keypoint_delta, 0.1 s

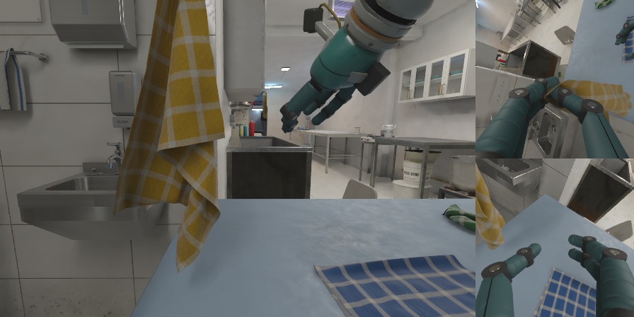R 103 -8 378, -23 58 78, 81 -33 48, 40, tips 0 -29 145, 12 28 147, -12 28 147. L -82 -263 388, 41 51 75, 20 76 -62, 0, tips 0 0 144, 12 -2 148, -12 -4 147. Base. Head 0 9. Camera 1106, 0 15 99, 100 0 0

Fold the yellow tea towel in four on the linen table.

R511486482503498502496502497t500500500i500500500m500500500 L500500500500501501500501501t500478486i500521488m500520489 B500500500
